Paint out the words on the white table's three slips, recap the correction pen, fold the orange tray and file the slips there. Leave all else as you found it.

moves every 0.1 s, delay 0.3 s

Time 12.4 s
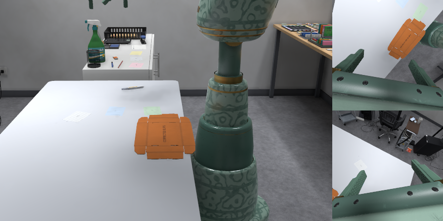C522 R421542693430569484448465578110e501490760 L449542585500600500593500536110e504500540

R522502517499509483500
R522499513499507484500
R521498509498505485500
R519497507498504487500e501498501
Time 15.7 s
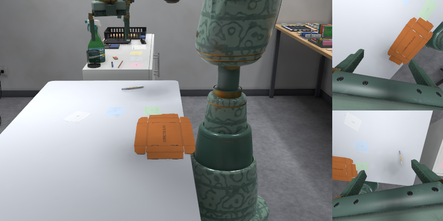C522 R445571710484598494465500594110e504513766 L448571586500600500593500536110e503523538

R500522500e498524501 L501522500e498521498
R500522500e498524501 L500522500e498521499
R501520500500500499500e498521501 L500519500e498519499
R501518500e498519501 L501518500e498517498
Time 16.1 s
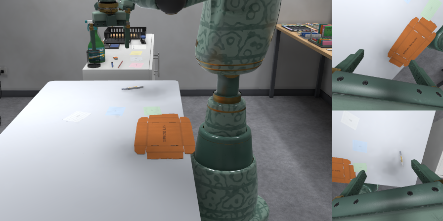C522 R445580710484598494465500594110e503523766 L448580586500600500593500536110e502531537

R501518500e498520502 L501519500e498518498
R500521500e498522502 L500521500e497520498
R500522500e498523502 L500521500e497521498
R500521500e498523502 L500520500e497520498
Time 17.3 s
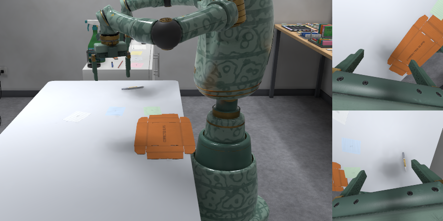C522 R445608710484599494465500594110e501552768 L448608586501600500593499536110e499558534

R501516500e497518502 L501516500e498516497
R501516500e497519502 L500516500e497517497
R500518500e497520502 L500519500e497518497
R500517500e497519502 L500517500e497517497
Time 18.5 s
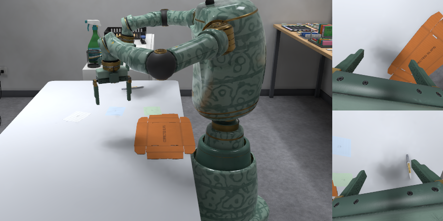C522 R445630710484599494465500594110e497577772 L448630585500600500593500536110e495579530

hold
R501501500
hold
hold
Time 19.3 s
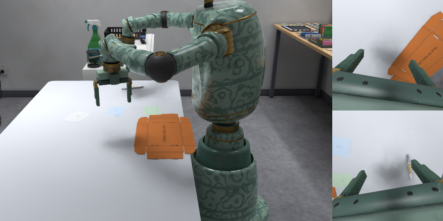C522 R447632712484598494465500594099e500578774 L448630589496600502593503537099e494580531

R524515532500500499500 L497485549508496514500
R524515532 L497484549507496515490
R524518531 L498483550507496515500
R522519529 L498483551508496514489
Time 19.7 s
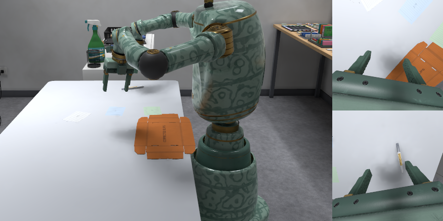C522 R458638727484598494465500594082e516578782 L447623611475596512588518544078e487579538

R513512517 L498483549508496514500
R504504506500500500497 L498483549508496515489
L498483549507496515500e480499541
L498482549507497514490
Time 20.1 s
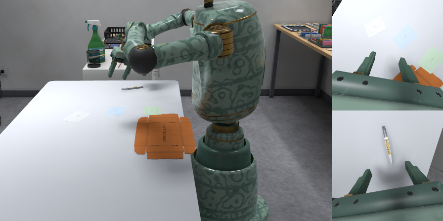C522 R466645737484599494465500594082e528577786 L446616631457588518581529551057e480578547

L498481549507497514500
R501499499 L499483545507496513500
L500490528505498508500
L501496509502500503500
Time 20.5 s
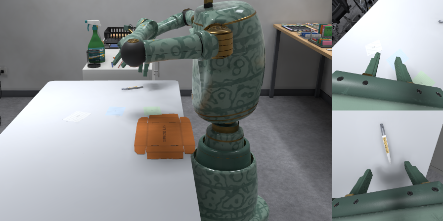C522 R466645738484599494465500594079e530577786 L445608655435572525569541560036e470576571

L500500499
hold
hold
hold
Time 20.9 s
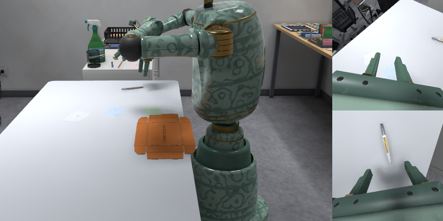C522 R466645738484599494465500594079e530577786 L446605662430566526564543563036e468575578

R483511494500500500479
R466522488500500500460
R461526486
R463526487500500500489
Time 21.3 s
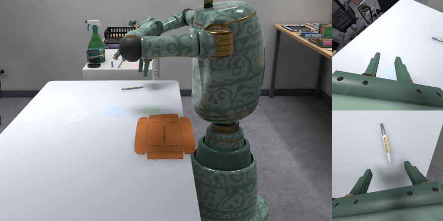C522 R465646738484598494465500594079e530577786 L446605662430566526564543563036e468576578

R471524490
R478521494
R488512497e489504493
R496503499
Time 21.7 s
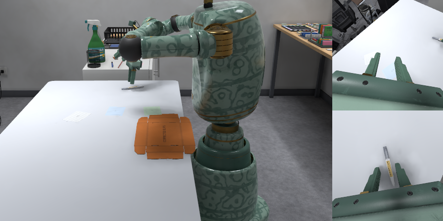C522 R448658732485599494465501594036e511586779 L445605662430566526564543563036e468576578

hold
hold
hold
R499502499
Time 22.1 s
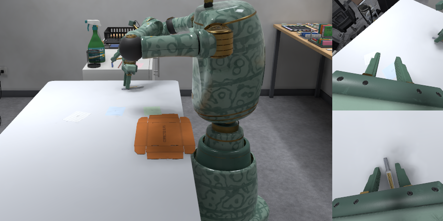C522 R444662731484599494465501594036e508587777 L446605662430566526564543563036e469576577

R498503499
R497503499
R497503499
R497504499
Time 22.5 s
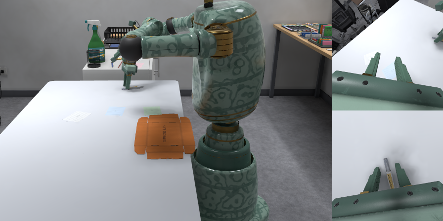C522 R444663731484599494465501594036e508588777 L445605662430566526565543563036e469576577

R497504500
R497503500
R497503499
R501499500
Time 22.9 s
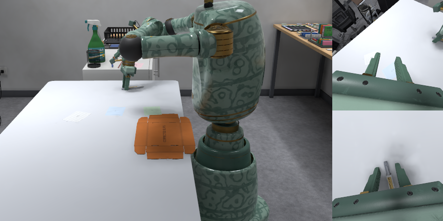C522 R443664731484599494465501594036e507588776 L445605662430566526565543563036e469576577

R501499500
hold
hold
hold
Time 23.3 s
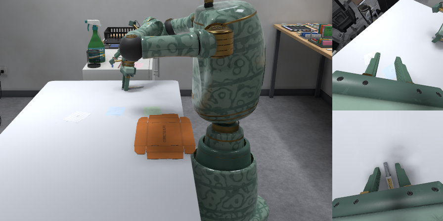C522 R442665731485599494465500594036e506589776 L445605662430566526565543563036e469576577

hold
R501499499500500501494
R501499499501500501464
hold
hold
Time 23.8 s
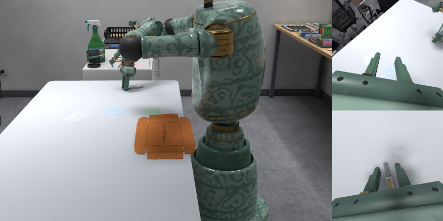C522 R442664730484598494465500594030e506589776 L445605662430566526565543563036e469576577

hold
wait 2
R496480491498503498500 L501497500
R492462481496506495500 L501496500
R490462476494508493500
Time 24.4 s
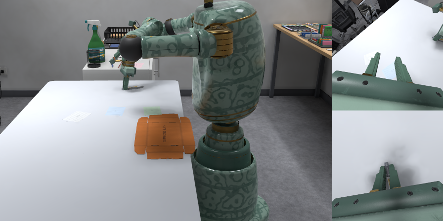C522 R442664730484598494465500594010e506589776 L445605662430566526565543563036e469576577

R490472475493509492500 L500499499
R490481475493510491500
R489487474492511491500
R489490472492512490500
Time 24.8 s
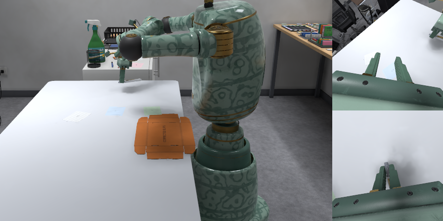C522 R439651723490599489475508596010e501586774 L446604662430566526564543563036e469575578

R489490472492513490500
R489491472492513490500
R489491473491512490500
R489491473491512491500
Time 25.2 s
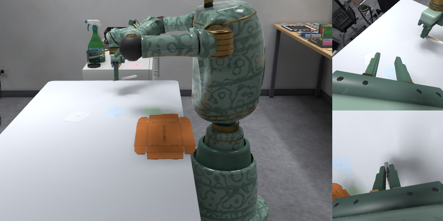C522 R433645709503597476497524597010e490585765 L445604662430566526564543563036e469575577

R488490472492512491500
R488490472492512490500
R488490472491512490500
R488490473491513491500
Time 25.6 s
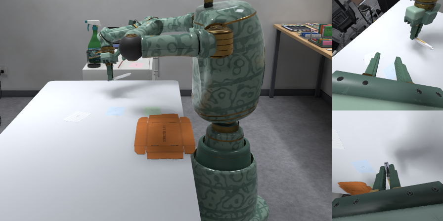C522 R428641697512592462519535592010e483585757 L445604662430566526564543563036e469575577

R488490473492513491500
R488490473492512490500
R487490473492512490500
R487490472491512490500
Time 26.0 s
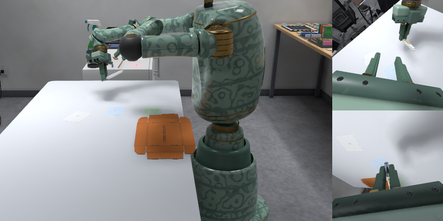C522 R423638687516585450539541582010e478585750 L445604662430566526564543563036e469575577

R488491474492512491500
R493494484495508495500
hold
hold
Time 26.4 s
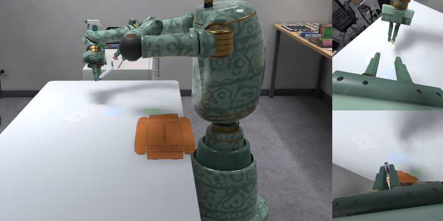C522 R416633673519573435562543566010e473587738 L445604662430567526565543563036e469575577

hold
hold
L486512506
L472524512
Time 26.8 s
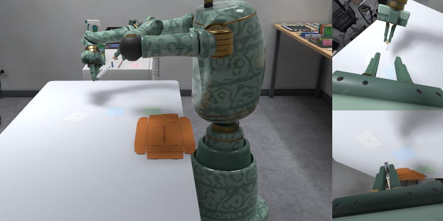C522 R416633672518572433564544564010e472587738 L445604662430566526565543563036e469575577

L470527512
L474524510
L477522509
L478521508
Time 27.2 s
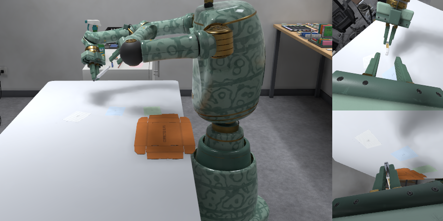C522 R416633672518572433564543564010e473587738 L436612666430567526565543563036e469582580

L478521508
L480519508
L488511505
hold
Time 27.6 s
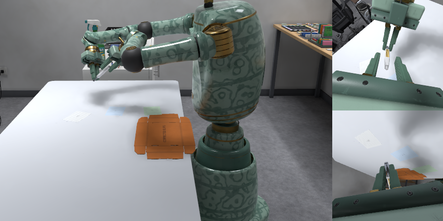C522 R416633672518572433564543564010e472587738 L426622670430567526565543563036e470588584

hold
L501499500500500500464
hold
L500499500
hold
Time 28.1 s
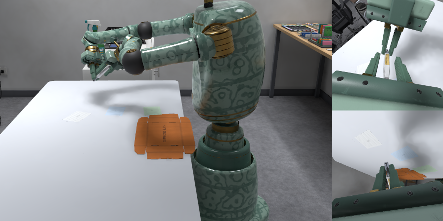C522 R416633672518572433564543564010e472587738 L423625671430567526564543563036e470590585

hold
R501499500500500499500
hold
hold
L503497499
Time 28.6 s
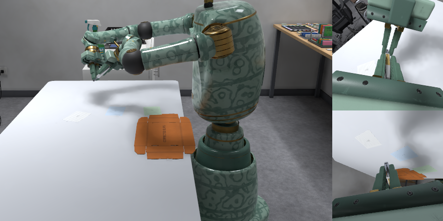C522 R416633672518572433564543564010e472587738 L422625671430567526565543563012e470590585

L506495498
L508493498
L510491498
L511490497
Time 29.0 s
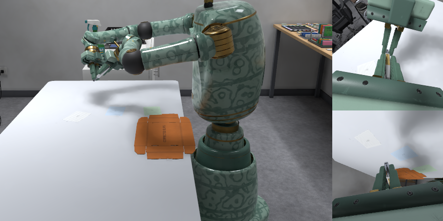C522 R416632672519572433564543564010e472587738 L423625671430567526564543563012e470590585

L512488495
L514486495
L514487495
L509492497
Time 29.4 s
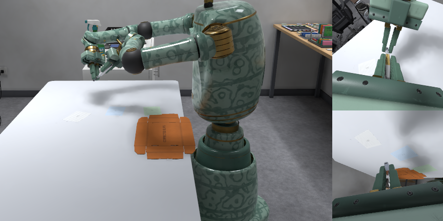C522 R416633672518572433564543564010e472587738 L427621670430567526565543563012e470588583

hold
hold
R494505495502504506500e502505503 L494506490501501495500e501498488
R488510490505508511500 L487512479502502491500
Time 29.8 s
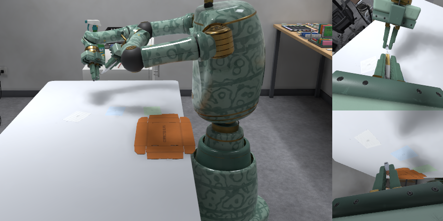C522 R416633672518572433564543564010e472587738 L431617668430567526565543563012e469586581

R486512488505510513500 L483514475503502489500
R488512489505511513500 L483515476502502489500
R489511490505510514500 L482515477502502489500
R490511489505510514500 L482513477502501489500
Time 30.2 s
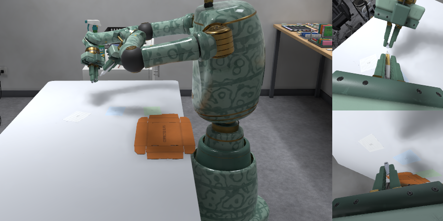C522 R413635670509575435564546562010e473589739 L428620664435571528568538563012e470586576

R491510488505510513500 L481514477502501489500
R492510488505510513500 L480514477502502489500
R492510488505510513500 L480514479502502489500
R493510487505510513500 L479513479502502489500
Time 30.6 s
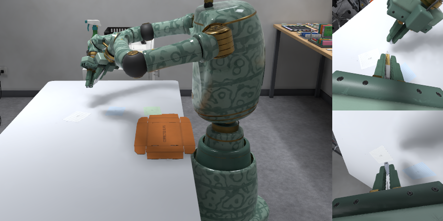C522 R408640665483580442563554556010e474589741 L420626653449580532575523562012e472588568

R493510486505510513500 L480513480502502489500
R492510486505510513500 L480513481502501489500
R492510486505509513500 L481514482502501489500
R493511486505508512500 L483515485502501491500
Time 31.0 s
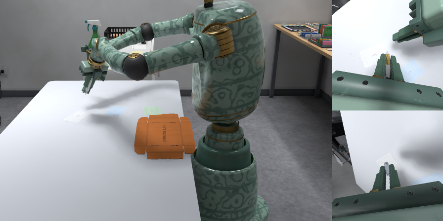C522 R404646659457578454560563550010e473590738 L409633643467587536580506560012e473590567

R495518488503507509500 L489520492501501494500
R496522491502504505500 L495523498500501497500
R498515496 L499516500
hold
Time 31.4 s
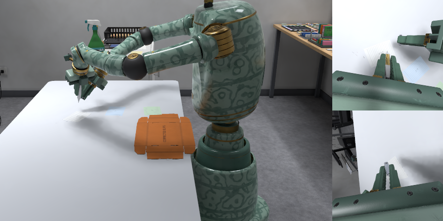C522 R400651652439571465554569548010e472597730 L401640636481590540581491558012e472592574

hold
L501499500
hold
hold
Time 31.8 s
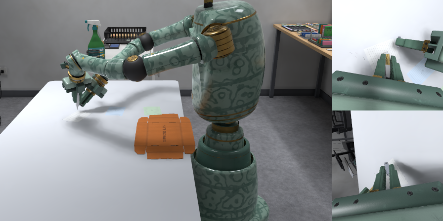C522 R400656651436570468553570547010e473600728 L401646636483590540581490558012e472594576

R500504496
R500514489
R500516488
R500509494
R500503499
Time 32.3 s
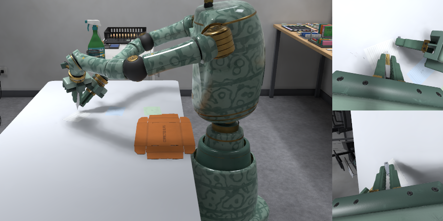C522 R399658650437570468553570547010e473601725 L401646636483590540581490558012e472594576

R501502500
hold
R501502500
hold
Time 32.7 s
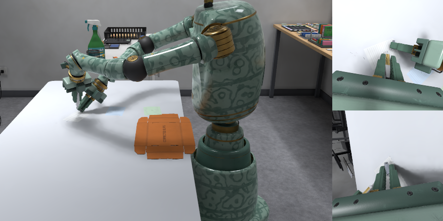C522 R399662647436570467553570547010e473603723 L401646636483590540581490558012e472594576

hold
R501502500500500500500 L504506496
L508512492
L506509494
hold
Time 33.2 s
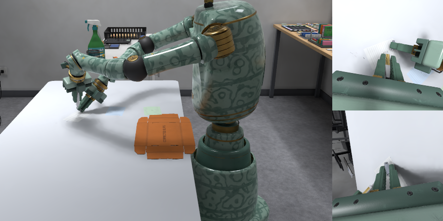C522 R399662647436570467553571547010e473603723 L401646636483590540581490558012e472594576

L500500500
hold
hold
L500500501
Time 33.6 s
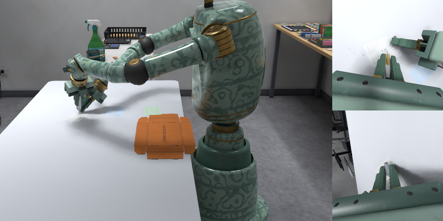C522 R399662647436570467553571547010e473603723 L403649634483590540581490558012e473596573

L499501501
L499502502
L499502502
L499502502
L499502502
